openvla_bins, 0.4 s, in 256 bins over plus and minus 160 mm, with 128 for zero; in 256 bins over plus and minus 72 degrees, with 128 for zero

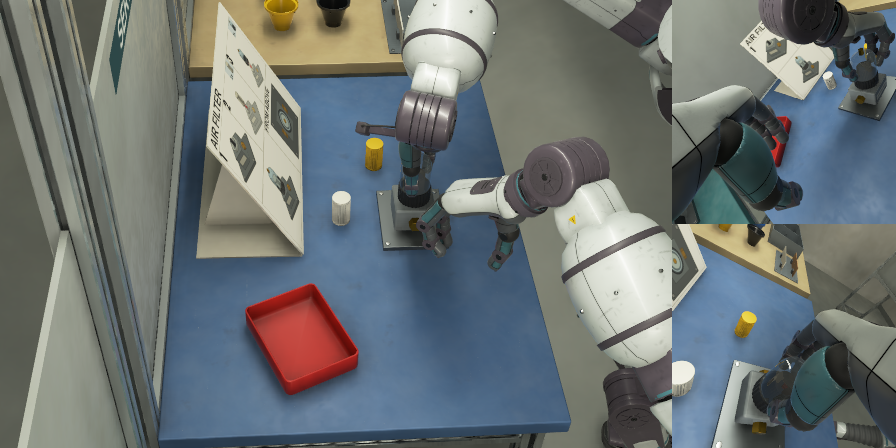R 142 -88 1716, -1 70 72, 23 -69 68, 46, tips 22 25 153, 30 93 155, 5 91 154. L 198 38 1428, -1 71 71, 88 34 -33, 60, tips 21 -17 153, 30 -98 155, 6 -98 154. Camera 2126, 1 -70 -71

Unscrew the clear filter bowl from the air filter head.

128 128 128 128 88 87 66 128 128 128 128 128 128 128 128 128 128 128 128 128 128 128 130 128 128 128 128 128 128 128 128 128
